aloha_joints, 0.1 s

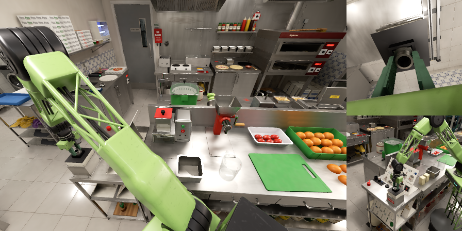R joints -13 43 107 1 30 152, 815 172 179, 1 1 -100, -64 77 0, 33. Torso joints 816. Camera -2 131 872, 55 -58 -60, -73 -69 0
[-0.222, 0.744, 1.869, 0.009, 0.521, 2.659, 0.32, 0.816]

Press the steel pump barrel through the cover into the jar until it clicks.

[-0.222, 0.755, 1.870, 0.008, 0.514, 2.660, 0.21, 0.815]
